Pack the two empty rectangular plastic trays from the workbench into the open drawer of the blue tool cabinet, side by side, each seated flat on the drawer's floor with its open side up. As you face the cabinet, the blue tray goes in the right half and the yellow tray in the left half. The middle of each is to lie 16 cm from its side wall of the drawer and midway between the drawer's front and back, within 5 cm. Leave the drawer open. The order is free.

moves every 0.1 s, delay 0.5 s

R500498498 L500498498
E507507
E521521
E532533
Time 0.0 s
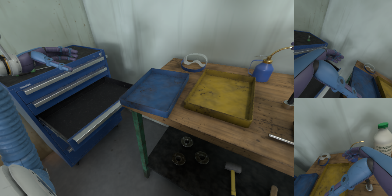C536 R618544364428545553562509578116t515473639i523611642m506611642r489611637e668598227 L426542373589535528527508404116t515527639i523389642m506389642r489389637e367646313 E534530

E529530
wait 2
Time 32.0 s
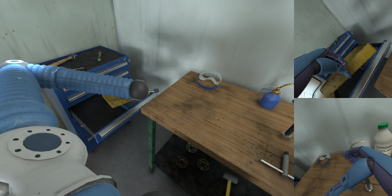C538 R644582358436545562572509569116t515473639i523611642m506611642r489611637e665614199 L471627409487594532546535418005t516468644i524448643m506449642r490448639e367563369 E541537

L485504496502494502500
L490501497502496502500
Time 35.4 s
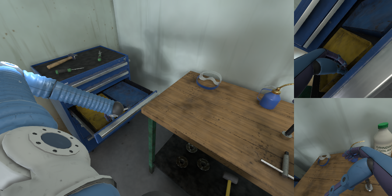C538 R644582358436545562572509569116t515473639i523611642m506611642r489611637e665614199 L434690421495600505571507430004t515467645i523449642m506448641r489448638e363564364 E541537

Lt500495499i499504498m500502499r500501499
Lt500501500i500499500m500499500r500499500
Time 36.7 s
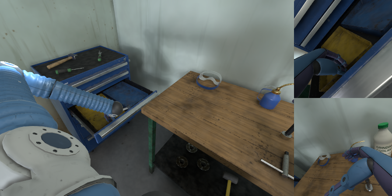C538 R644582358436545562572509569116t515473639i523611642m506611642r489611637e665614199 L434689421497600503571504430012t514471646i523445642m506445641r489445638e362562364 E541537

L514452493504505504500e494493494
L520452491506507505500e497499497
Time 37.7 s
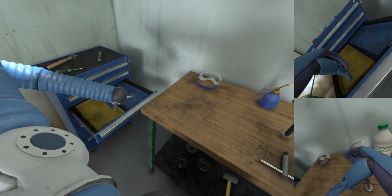C538 R644582358436545562572509569116t515473639i523611642m506611642r489611637e665615199 L446648417488597518558522422023t514477644i523439642m506439642r490439637e357554359 E541537

L502496498501500500500t500511499i500489500m500489500r500489500
hold
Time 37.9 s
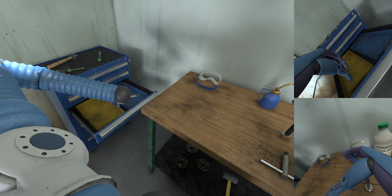C538 R644582358436545562572509569116t515473639i523611642m506611642r489611637e665615199 L451641415484595525552530420024t514478644i523439642m506439642r490438637e358555360 E541537

hold
hold
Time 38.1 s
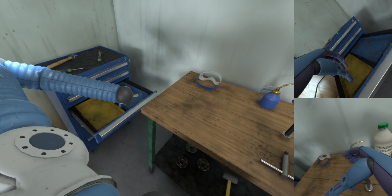C538 R644582358436545562572509569116t515473639i523611642m506611642r489611637e665614199 L453638414483594528549533419037t514485644i523432642m506433642r490432637e359555361 E541537

hold
hold
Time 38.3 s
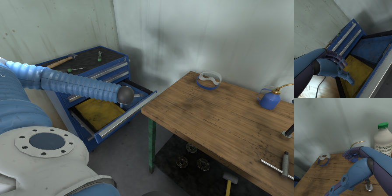C538 R644582358436545562572509569116t515473639i523611642m506611642r489611637e665614199 L454637414482594529548534419051t515491644i523425642m506425642r490425637e359556361 E541537

L501497498
hold
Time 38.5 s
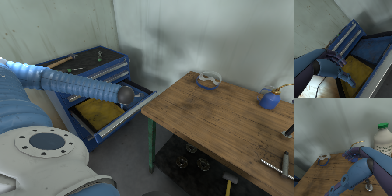C538 R644582358436545562572509569116t515473639i523611642m506611642r489611637e665614199 L454637414482594529548534420061t515497643i523420642m506420642r490420637e359556361 E541537

hold
hold
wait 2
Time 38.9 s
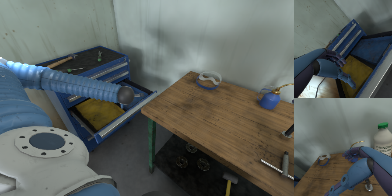C538 R644582358436545562572509569116t515473639i523611642m506611642r489611637e665614199 L454637414482594529548534420062t514497643i523420642m506420642r490419637e359556361 E541537

hold
hold
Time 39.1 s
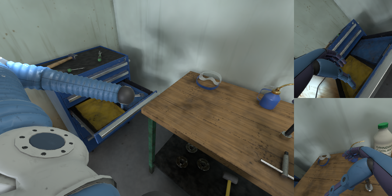C538 R644582358436545562572509569116t515473639i523611642m506611642r489611637e665614199 L455636414482594529548534420062t514497643i523420642m506420642r490419637e359556361 E541537

hold
hold
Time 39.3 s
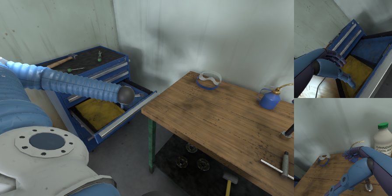C538 R644582358436545562572509569116t515473639i523611642m506611642r489611637e665614199 L455636414482594529548534420062t514497643i523420642m506420642r490419637e359556361 E541537

hold
hold
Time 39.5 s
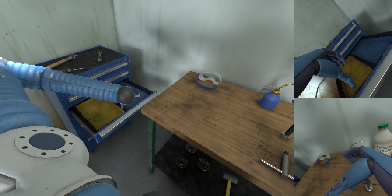C538 R644582358436545562572509569116t515473639i523611642m506611642r489611637e665614199 L455636414482594529548534420062t514497643i523420642m506420642r490419637e359556361 E541537

hold
hold
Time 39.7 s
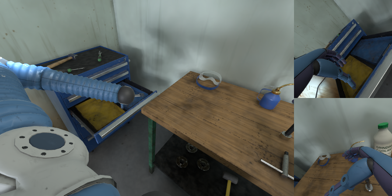C538 R644582358436545562572509569116t515473639i523611642m506611642r489611637e665614199 L455636414482594529548534420062t514497643i523420642m506420642r490419637e359556361 E541537

done
